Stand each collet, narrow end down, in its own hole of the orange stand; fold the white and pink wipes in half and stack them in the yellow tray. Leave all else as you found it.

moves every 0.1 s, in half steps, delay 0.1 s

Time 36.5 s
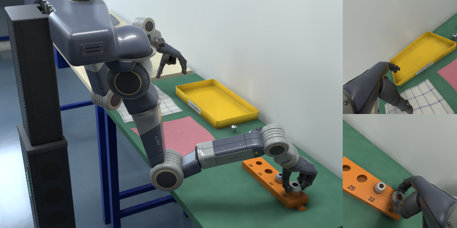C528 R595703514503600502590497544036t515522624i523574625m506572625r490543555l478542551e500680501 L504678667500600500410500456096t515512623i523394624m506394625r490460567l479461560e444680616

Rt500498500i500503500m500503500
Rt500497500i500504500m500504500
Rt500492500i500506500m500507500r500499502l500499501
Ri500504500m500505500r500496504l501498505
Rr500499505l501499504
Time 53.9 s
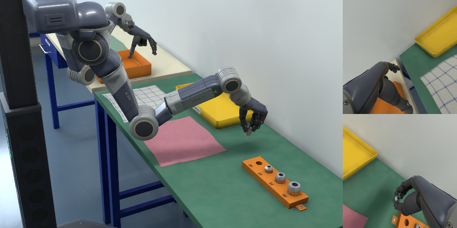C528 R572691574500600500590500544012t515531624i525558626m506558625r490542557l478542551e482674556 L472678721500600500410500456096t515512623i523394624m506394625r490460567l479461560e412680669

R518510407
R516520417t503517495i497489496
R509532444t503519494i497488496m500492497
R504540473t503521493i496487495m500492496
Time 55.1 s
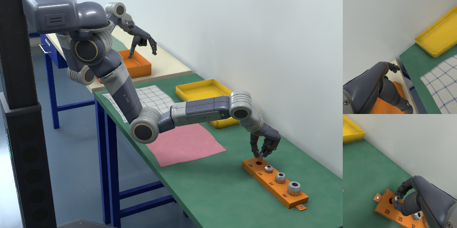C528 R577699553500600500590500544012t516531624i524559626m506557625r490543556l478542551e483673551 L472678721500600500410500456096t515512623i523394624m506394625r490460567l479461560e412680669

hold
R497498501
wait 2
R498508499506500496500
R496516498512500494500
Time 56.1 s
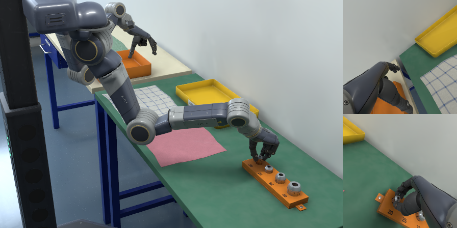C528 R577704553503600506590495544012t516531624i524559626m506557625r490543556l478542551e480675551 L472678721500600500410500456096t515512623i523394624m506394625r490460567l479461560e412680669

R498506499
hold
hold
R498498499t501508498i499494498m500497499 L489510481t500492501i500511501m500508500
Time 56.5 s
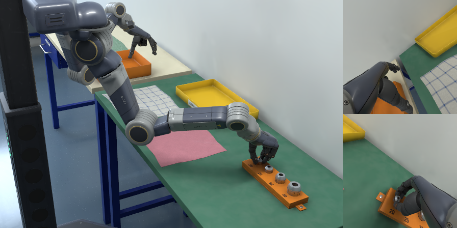C528 R577706553503600506590495544012t515531624i524559626m506557625r490543556l478542551e480675551 L472678721500600500410500456096t515512623i523394624m506394625r490460567l479461560e412680669

R498500499t501500500i500499500m500499500 L479522461t500488501i500515501m500512500
Rt500499500i500502500m500501500 L471534440t500487501i501513500m500512500
Rt500498500i500503500m500503500 L465544425500502500500t500488500i501511500m500512500
Rt500497500i499504500m500504500 L463558425t500487500i500512500m500512500
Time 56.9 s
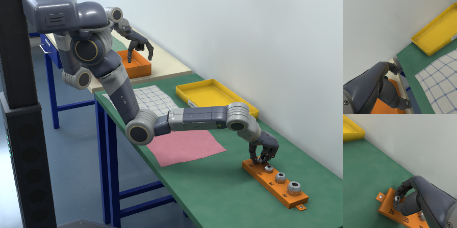C528 R577706553503600506590495544016t515529624i524561626m506559626r490543556l478542551e480675551 L467684711500600500410500456075t515499624i524410625m506407625r490460567l479461560e402684656

R497496501t500492500i500510500m500510500r500499502l500499501 L468572433t500488500i500512500m500512500
R497482501t500491500i500508499r500500504l500500503 L477584451500502500500t500488500i500511500m500512500
R496462503t500496500i500502499m500504500r500499504l500499504 L484588468t500491500i500505500m500507500
R486442515t500496500i500504500m500506500r500497504l501497504 L490574484t500498500i500503500m500505500
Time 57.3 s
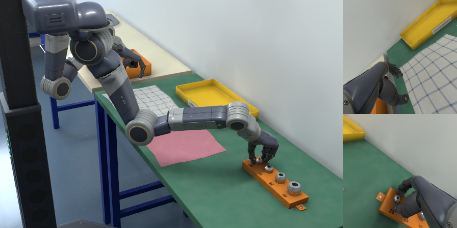C528 R576703553503600506590495544032t515522624i524570626m506568625r490543559l478541553e481674551 L461701697500600500410500457045t515484624i524425625m506422625r490460567l479461560e387682638

R468434534497500501500t500499500i500504500r500497504l501498504 L495552496t500498500m500503500
R447456554r500499505l501499504 L497526501501500498500t500497500i500503500r500500499
R430482571 L497508501t501487498i499507499m500506498r500500497l500499498
R422496578r500500502 Lt500497500i500501500m500502500r500500499l500499500
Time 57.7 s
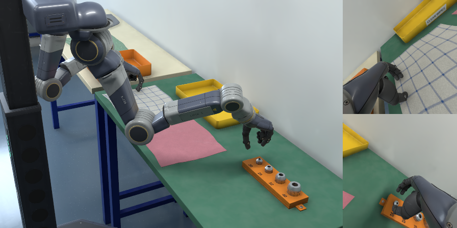C528 R568692562503600505590495544038t515520624i524573626m506573626r490540564l479539558e474678554 L461711696500600500409501457037t515480624i524428625m506426625r490460566l479461560e384681635

R422500578499502502500r500500501 Lt500503500i500497500m500499500r500500501
R423500576 Lt499506501l500500501
R425500577 Li500498500
R425500577499500502500 Lt500501500
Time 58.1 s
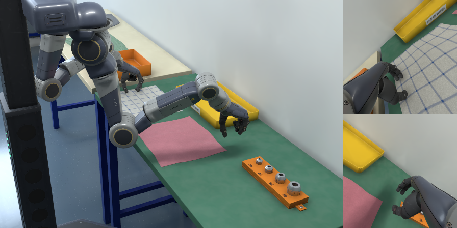C528 R551692579503600504590496543038t515520624i524573626m506573626r490540566l479539559e460683557 L461711696501600500410501457037t515479624i524427625m506427625r490460566l479461560e384681635

R423500576
R423500576
R425500577499500502500
R425500577497500501500
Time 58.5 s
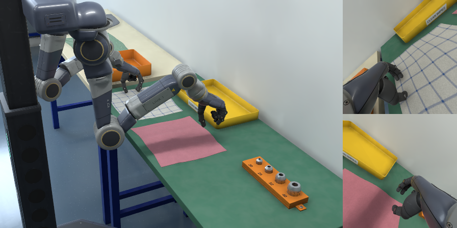C528 R534692596502600503590497543038t515520624i524573626m506573626r490540566l479539559e450684557 L461711696501600500410501457038t515480624i524427625m506426625r490460566l479461560e384681635

R425500577
R423500576499500502500
R423500576
R423500576
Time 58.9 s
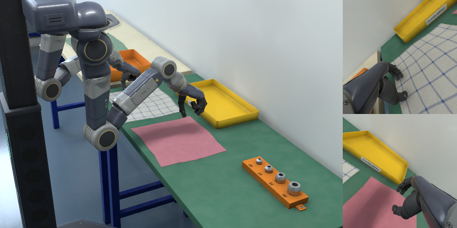C528 R517693613502600502591498542038t515520624i524573626m506573626r490540566l479539559e446684555 L461711696501600500410501457038t515480624i524427625m506426625r490460566l479461560e384681635

R424500575499500502500
R426500575
R425500577499500502500
R426512575
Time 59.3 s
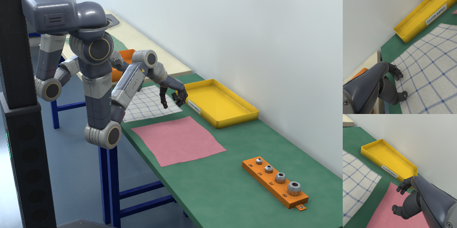C528 R501693630501600501591498542038t515520624i524573626m506573626r490540566l479539559e451684559 L461711696501600500410501457038t515480624i524427625m506426625r490460566l479461560e384681635

R431528569
R446554552500500500500
R464572534
R481568515499500502500
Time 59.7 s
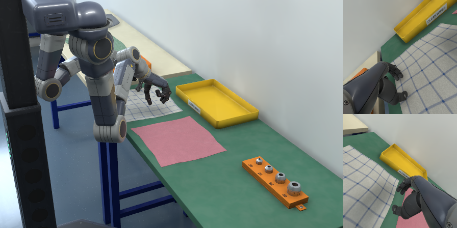C528 R487702644501600500591499542038t515520624i524573626m506573626r490540566l479539559e453684561 L461711696501600500410501457038t515480624i524427625m506426625r490460566l479461560e384681635

R494552504
R498528499
hold
hold
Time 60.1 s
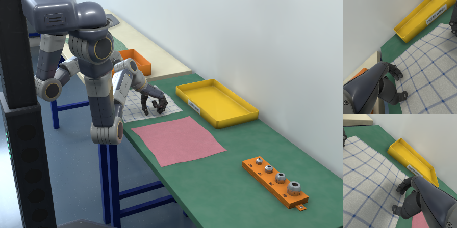C528 R486711645500600500591500542038t515520624i524573625m506573625r490540566l479539559e451684560 L461711696501600500410501457038t515480624i524427625m506426625r490460566l479461560e384681635

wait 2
R499500497 L498498499
L497498501
hold
R499500497
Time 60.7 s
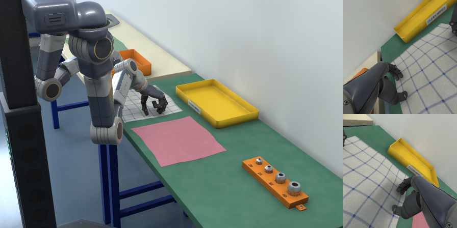C528 R486711645500600500591500542038t515520624i524573625m506573625r490540566l479539559e451684560 L461711697501600500410501457038t515480624i524427625m506426625r490460566l479461560e384681635

L501500498
hold
Rt499500500 L499502497
R499502497 L501504498
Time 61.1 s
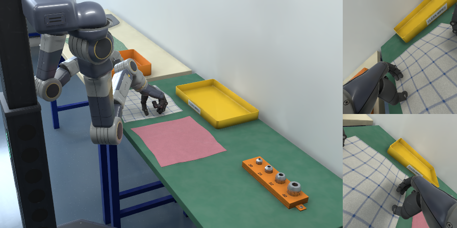C528 R486711645500600500591500542038t515520624i524573625m506573625r490540566l479539559e451684559 L461711697501600500410501457038t515480624i524427625m506426625r490460566l479461560e384681635

R497506496503500499500 L500508500
L500510500
R499508497
hold
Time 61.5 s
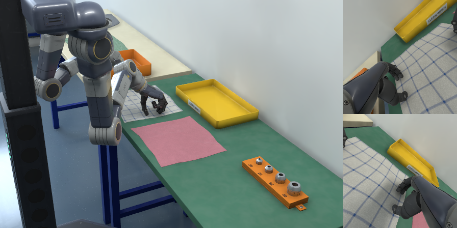C528 R486711645501600501591499542037t515521624i524573625m506574625r490540566l479539559e450684559 L461711697501600501410501457039t515481624i524427625m506427625r490460566l479461560e385682635

R500510500 Lt500499500
hold
Rt500508500i500491500m500492500 L498508499t500492500i500508500m500507500
R499508497t500511500i500488500m500488500 Lt500488500i500511500m500511500
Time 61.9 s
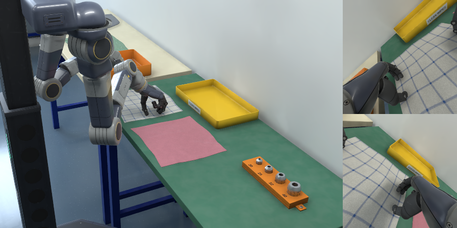C528 R486711645501600501591499542036t515521624i524571626m506573626r490540566l479539559e451684559 L461711697501600500410501457037t515480624i524428625m506428625r490460566l479461560e385682635

Rt500509500i500489500m500487500 Li500512500m500511500
Rt501518496i499492498m500492497r500500499l500500499 Lt501489498i499503499m500503499r500500499
Rt503536487i497485494m499486493r500500497l500500498 Lt503470491i498511496m500510496r500500497l500500498
Rt505547478i497480491m499482490l501500497 Lt505456481i497518493m499517492l501500497
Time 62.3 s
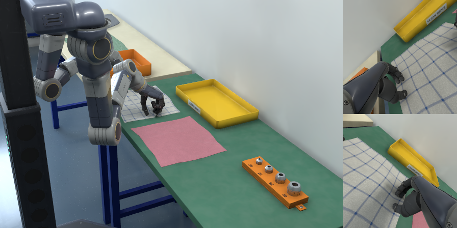C528 R485712645500600501591499542005t516537622i523556623m506558623r490540565l479539558e450684559 L460711697500600500410500457014t515469623i523440624m506439623r490460565l478461559e384682635

Rt504533482m499486493r500500497 Lt505461480i498518493m499517492r500500497
R503506499t504525486i497486494m499489495r500500497l501501497 L501506498t503474486i498514494r500500497l501499497
Rt503521490i496488496m499491497 Lt503476488i498514495m501507497r500500497
R503508499t502516493i497490497m500493498r500500497l500500498 L501508498t502480491i498512496m501505499r500500497l500500498
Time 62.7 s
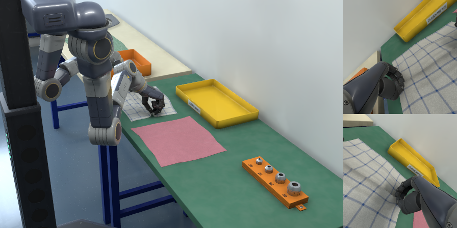C528 R485712645501600501591499542000t515544620i523555623m505554622r490540561l479540555e450684559 L461712697501600501410501457000t517456620i522444623m505449620r490460561l479460555e384681635

R503510499t502511496i499492498m501495499l500500498 L500510500t501485494i499511497m500503500r500500497l500500498
Rt501506499i499494499m501497500r500501497l500500498 Lt500490496i499508498m500502500l500500498
R501512498t501503500i499496499m500499500l500501498 L501512498t499495499i500506499m500500501r500499497l500499498
Rt500500501i499497500m500500501r500501498 Lt499498500i500504500m500498502l500499498
